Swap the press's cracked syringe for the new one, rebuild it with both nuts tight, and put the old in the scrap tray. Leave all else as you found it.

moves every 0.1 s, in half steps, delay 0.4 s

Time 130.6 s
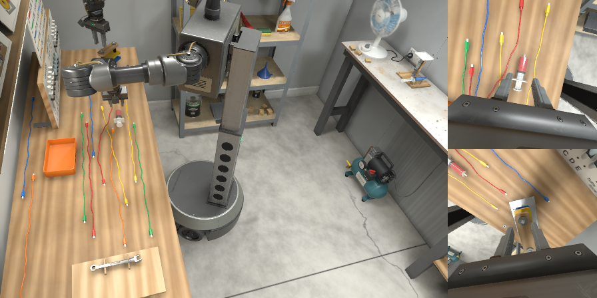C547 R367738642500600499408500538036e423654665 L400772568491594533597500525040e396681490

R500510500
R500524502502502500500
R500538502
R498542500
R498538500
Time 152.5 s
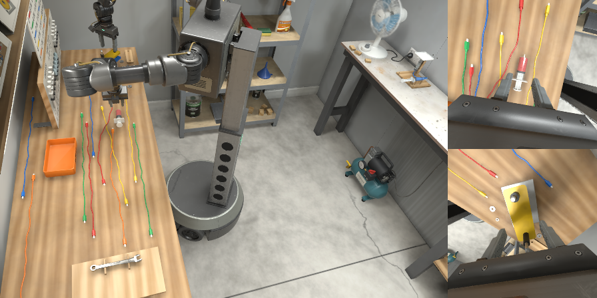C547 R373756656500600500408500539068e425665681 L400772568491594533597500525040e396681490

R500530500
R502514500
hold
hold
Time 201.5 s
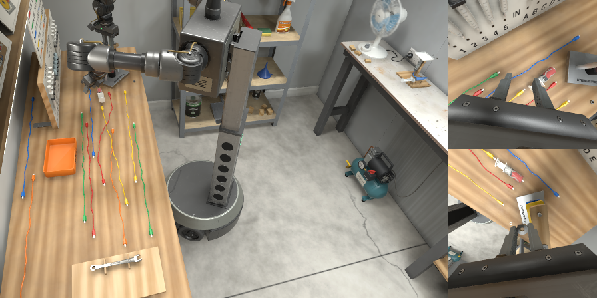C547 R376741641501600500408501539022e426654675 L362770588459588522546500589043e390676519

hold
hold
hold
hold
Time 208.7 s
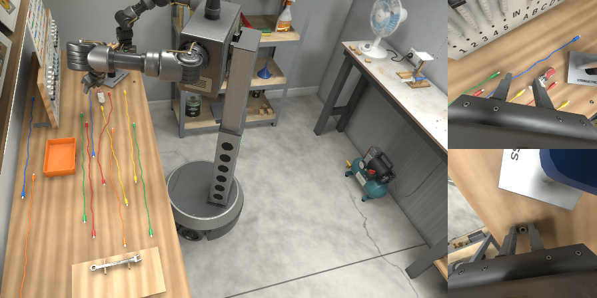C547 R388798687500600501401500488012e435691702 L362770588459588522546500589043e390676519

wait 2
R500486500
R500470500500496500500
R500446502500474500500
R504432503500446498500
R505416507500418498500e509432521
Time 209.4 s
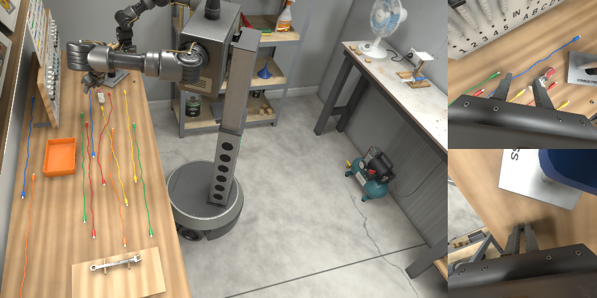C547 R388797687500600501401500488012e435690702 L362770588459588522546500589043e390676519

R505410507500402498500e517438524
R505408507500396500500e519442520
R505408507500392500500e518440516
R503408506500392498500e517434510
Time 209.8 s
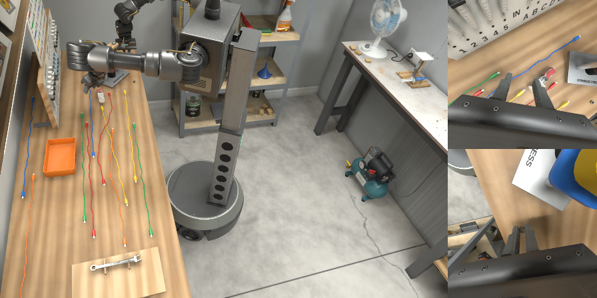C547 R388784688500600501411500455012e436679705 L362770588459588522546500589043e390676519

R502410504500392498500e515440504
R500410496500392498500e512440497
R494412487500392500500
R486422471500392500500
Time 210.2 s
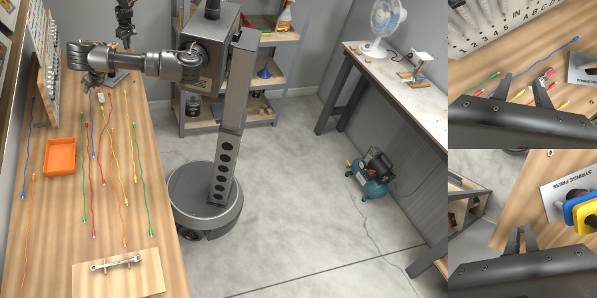C547 R389765690499600500465500406012e440666709 L362770588459588522546500589043e390676519

R478436454502394498500
R468454437502392498500e471470445
R463474426500394500500
R463490424500400500500
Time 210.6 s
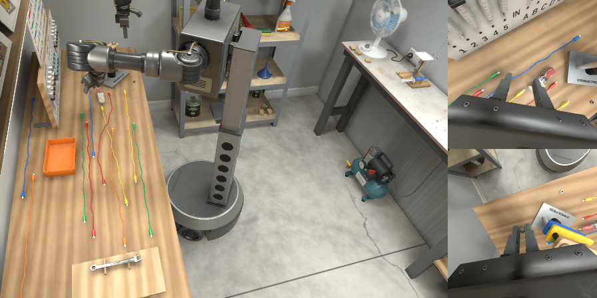C547 R388747687499600499540500408012e442654707 L362770588459588522546500589043e390677519

R466496434500412500500e467498442
R476498451500436500500e475506459
R486500467500458500500
R494500487500480500500
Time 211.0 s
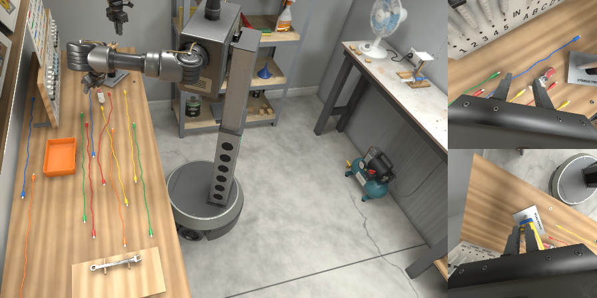C547 R381741673500600500592500460012e435648694 L362770588459588522546500589043e390677519

hold
hold
R500500500
hold
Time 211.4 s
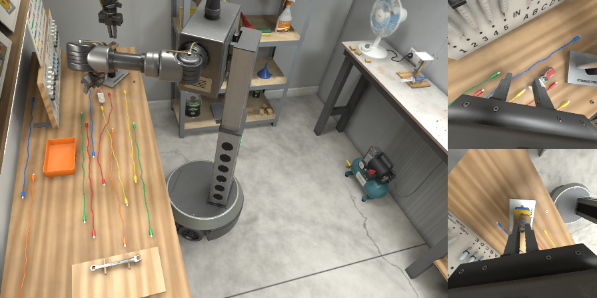C547 R378741666500600500600500493012e432649688 L362770588459588522546500589043e390676519

R500508498
R502518500
R502522502
R500522502
R498518500
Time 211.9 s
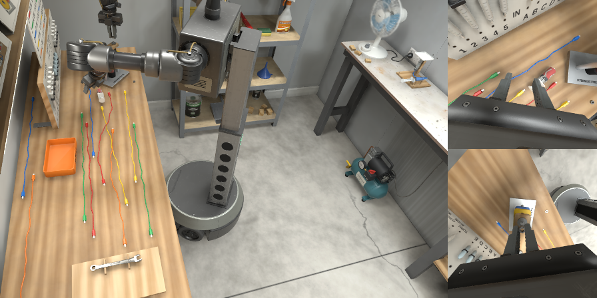C547 R377741666500600500600500493012e432649688 L362770588459588522546500589043e390676519

R500514500
R500510498500498502500
R502506500
R502504500
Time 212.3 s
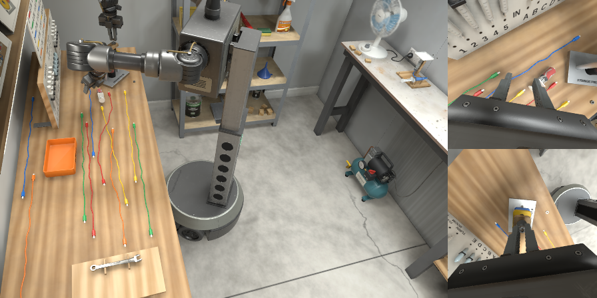C547 R377745666500600500600500493012e431652688 L362770588459588522546500589043e390676519

hold
hold
R500502500498528500500
R500502500498560500500
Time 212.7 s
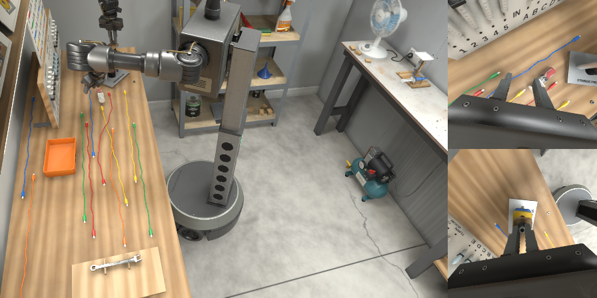C547 R377747666500600500600500493012e431653688 L362770588459588522546500589043e390676519

R500502500498590500500
R500502500500608500500
R500502500500618500500
R500502500498620500500e499516506
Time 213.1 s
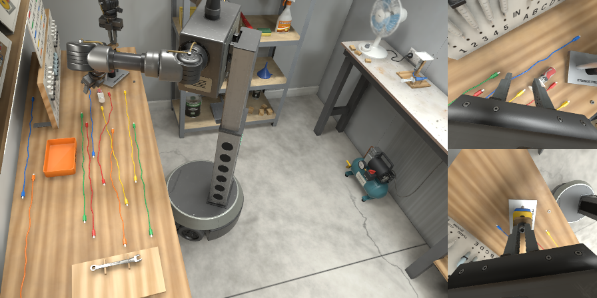C547 R377747666500600500598500481012e431653689 L362770588459588522546500589043e390676519

R500502500500620500500
R500502500500618500500e500500500
R500502500500620500500e500500500
R500502500500620500500e502494500
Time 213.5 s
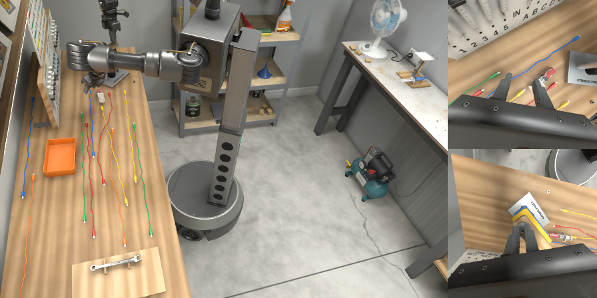C547 R377747666500600500549500413012e430659691 L362770588459588522546500589043e390677519

R500502500500620502500e500500500
R500502502500618500500e500504502
R500502502500618500500e502498502
R502502502500620500500
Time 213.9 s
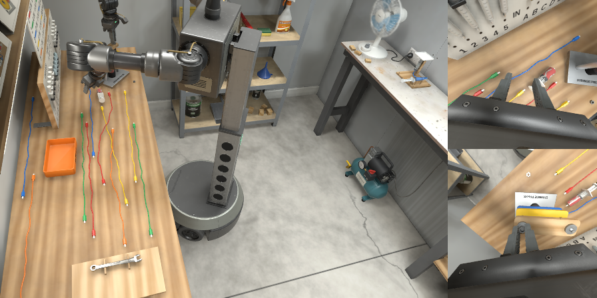C547 R377747666500600500467500406012e430659691 L362770588459588522546500589043e390676519

R502502502500618500500e500500500
R502502502500620500500e500500500
R502502500500620500500e500498498
R502502500500620500500e500500500
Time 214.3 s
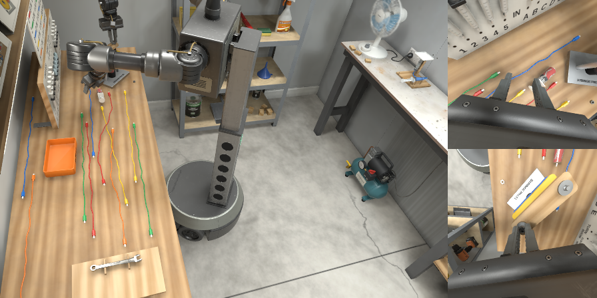C547 R377747666500600500407500462012e430659691 L362770588459588522546500589043e390676519

R502502500500618500500e502502504
R502502500500618500500e502498502
R502502500500618500500
R502502500500616500500e500504502
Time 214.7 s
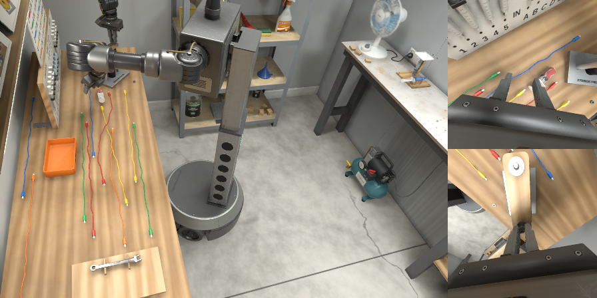C547 R377747666500600500411500545012e430659691 L362770588459588522546500589043e390676519

R502502500498612502500
R502502500500602502500e501510506
R502502500500584500500e500500500
R502502500498562500510
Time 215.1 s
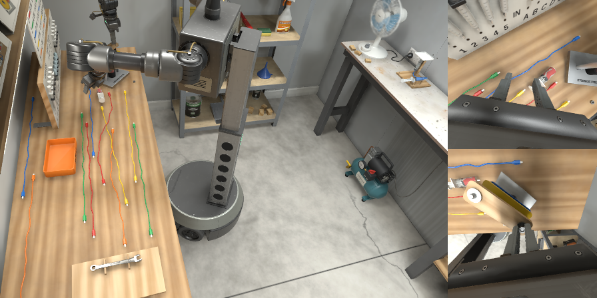C547 R377747666501600500474500597012e430659691 L362770588459588522546500589043e390676519

R502502500500534500508
hold
R500498500500502500500
R500498500500494500500
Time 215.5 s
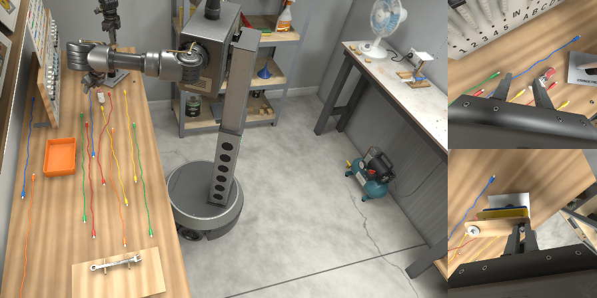C547 R377747666500600500533500594016e430660691 L362770588459588522546500589043e390676519

R500498500500464500500e502486496
R500498498500428500500
R500498500500400500500
R500500500500384500500e501474488
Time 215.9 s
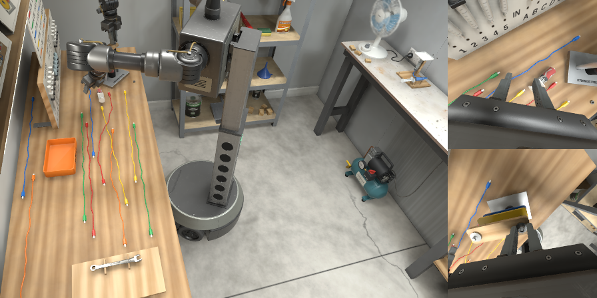C547 R378748666500600500538500593020e430660692 L362770588459588522546500589043e390676519

R500500500500376500500
R502500500500374500500e499484490
R502500500502376500500e500496496
R500500500502374500500
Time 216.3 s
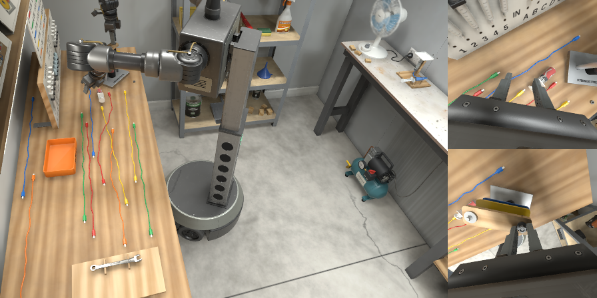C547 R377747666500600500475500597020e430656690 L362770588459588522546500589043e390676519

R500500500500376500500e500498498
R500498500500374500500e500500502
R500500500500376500500e500502502
R500500500500374500500e500502502
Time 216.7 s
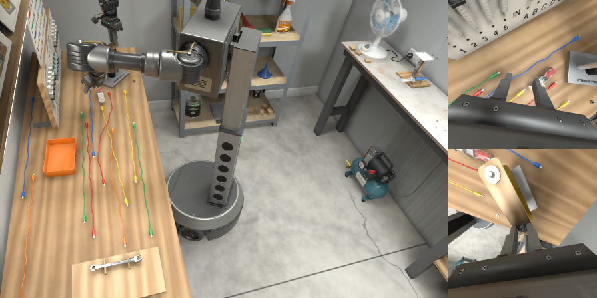C547 R378748666500600500409500541020e431653688 L362770588459588522546500589043e390677519

R500500500502374500500e500504502
R500498500502374500500
R500500500500376500500e500498500
R500498500500376500500e500500502
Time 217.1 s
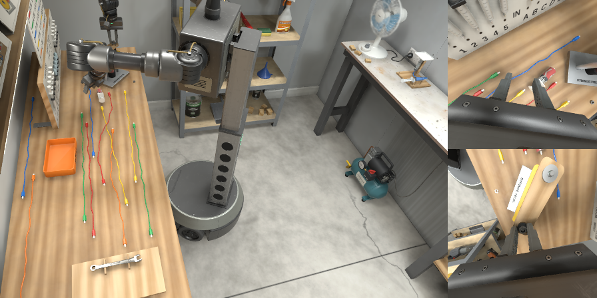C547 R378747666500600500411500455020e431653688 L362770588459588522546500589043e390677519

R500500500500374500500e500504504
R500500502500374500500e500502502
R500500502500374500500e500502502
R500500500500376500500e500498498
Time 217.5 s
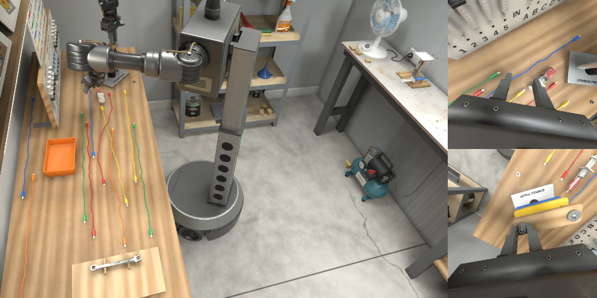C547 R378747666500600500479500402020e431653689 L362770588459588522546500589043e390676519

R500500498500374500500e500500498
R502500498500376500500e500500500
R502500500500374500500e500500500
R500498502500382500500e500502502
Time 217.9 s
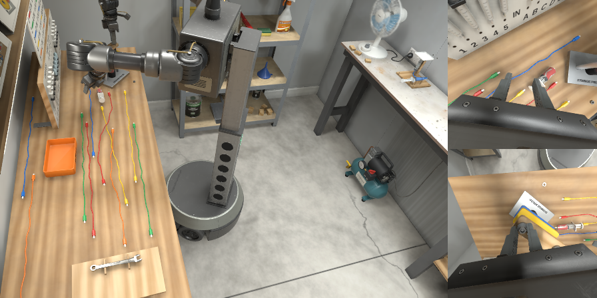C547 R377747666500600500564500423020e431653689 L362770588459588522546500589043e390676519

R500500500500422500500
R500500500
hold
hold
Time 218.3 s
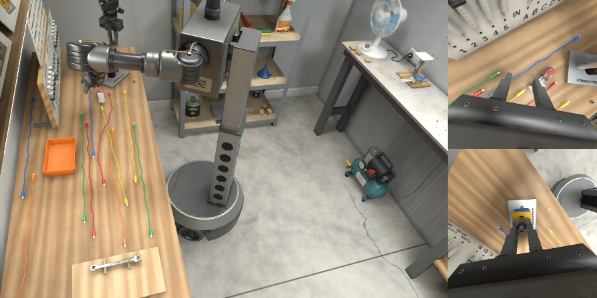C547 R378747666500600499600500499020e431653689 L362770588459588522546500589043e390677519

hold
R500498500
R500498500500500500488
R500498500
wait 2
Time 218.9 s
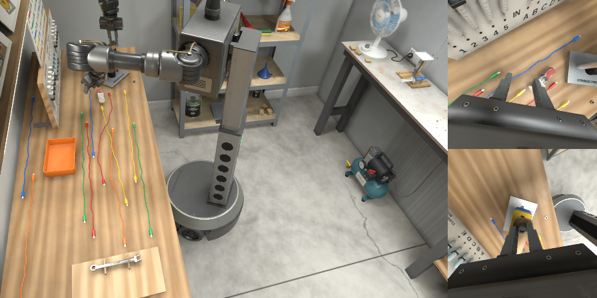C547 R377747666500600499599500512020e431653689 L362770588459588522546500589043e390677519

R502498500500504500500
R502498500500528500495
R502498500500560500500
R500498500500590500500
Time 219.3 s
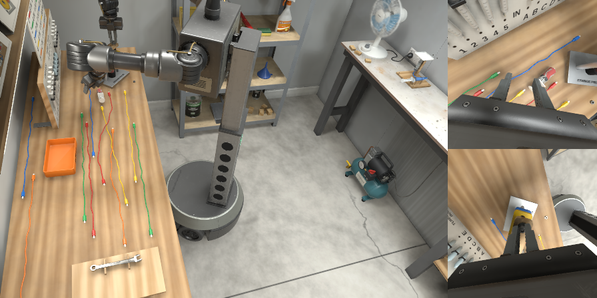C547 R377747666500600499599500512012e431653689 L362770588459588522546500589043e390677519

R500498500500612500500
R500498500500622500500
R500498500500624500500e499516506
R500498500500624500500e500502502
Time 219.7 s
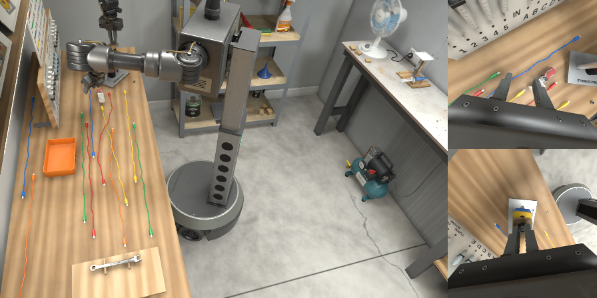C547 R377747666500600499597500475012e431656690 L362770588459588522546500589043e390677519

R500498500500622502500e500498500
R500498500500622502500e500498500
R500498500500622500500e500502500
R500498500500624500500e500498498
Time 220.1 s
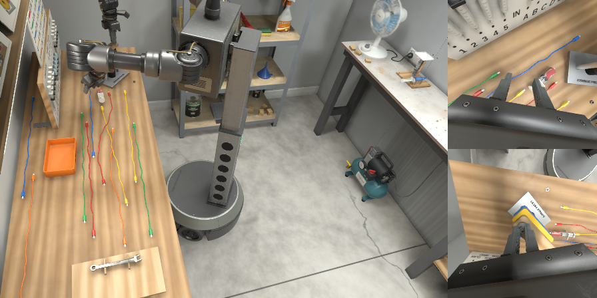C547 R377747666500600500543500410012e430659691 L362770588459588522546500589043e390676519

R500498500500624500500e500494496
R500498500500624500500
R502498500500624500500e500498500
R502498500500622500500e500498500
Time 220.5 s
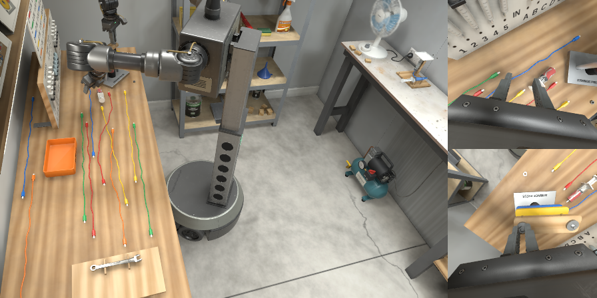C547 R377747666500600500458500409012e430659691 L362770588459588522546500589043e390677519

R502498500500624500500e500496498
R502498500500626500500e500500498
R502498500500624500500e500498498
R502498500500622500500e500496498
